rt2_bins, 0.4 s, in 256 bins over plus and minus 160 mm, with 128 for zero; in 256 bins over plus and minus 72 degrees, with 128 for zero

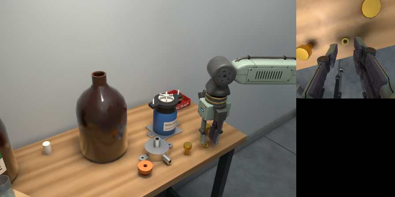R 607 70 46, 1 0 -100, -1 -100 0, 30. Base. Camera 50 493 584, 81 -30 -51, -33 -94 3

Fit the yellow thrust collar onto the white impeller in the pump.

0 127 129 107 128 128 128 191 128 128 128
